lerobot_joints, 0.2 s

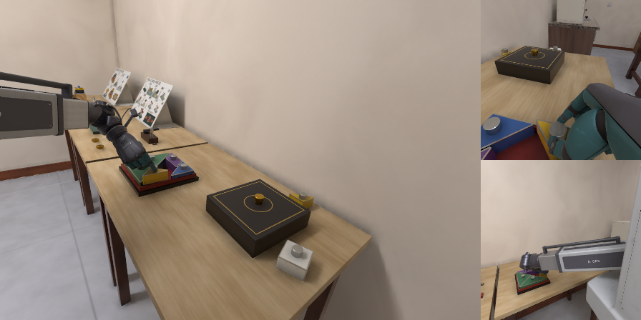R joints -57 77 78 -47 -91 157, 483 364 85, 55 7 -83, 12 -99 0, 3, tips 15 33 122, 15 69 123, 7 32 70, -8 28 65, -17 31 57. Torso joints 685. Base. Camera 376 -388 448, 48 78 -40, 87 -48 11
{"j1.pos": -57.0, "j2.pos": 77.4, "j3.pos": 78.2, "j4.pos": -46.6, "j5.pos": -91.1, "j6.pos": 156.6, "grip.pos": 3, "thumb_x.pos": 14.9, "thumb_y.pos": 33.0, "thumb_z.pos": 121.7, "index_x.pos": 14.8, "index_y.pos": 69.3, "index_z.pos": 122.9, "middle_x.pos": 6.8, "middle_y.pos": 32.1, "middle_z.pos": 69.8, "ring_x.pos": -8.1, "ring_y.pos": 28.3, "ring_z.pos": 65.0, "little_x.pos": -16.9, "little_y.pos": 30.9, "little_z.pos": 56.6, "t1.pos": 685.4, "forward.pos": 0.0, "left.pos": 0.0, "turn_left.pos": 0.0}

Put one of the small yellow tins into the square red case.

{"j1.pos": -57.0, "j2.pos": 76.9, "j3.pos": 79.0, "j4.pos": -46.5, "j5.pos": -90.8, "j6.pos": 156.9, "grip.pos": 0, "thumb_x.pos": 15.6, "thumb_y.pos": 44.5, "thumb_z.pos": 117.7, "index_x.pos": 17.3, "index_y.pos": 55.6, "index_z.pos": 119.9, "middle_x.pos": 6.7, "middle_y.pos": 32.0, "middle_z.pos": 69.6, "ring_x.pos": -8.3, "ring_y.pos": 28.3, "ring_z.pos": 63.5, "little_x.pos": -16.0, "little_y.pos": 30.6, "little_z.pos": 57.9, "t1.pos": 685.4, "forward.pos": 0.2, "left.pos": 0.0, "turn_left.pos": 0.0}
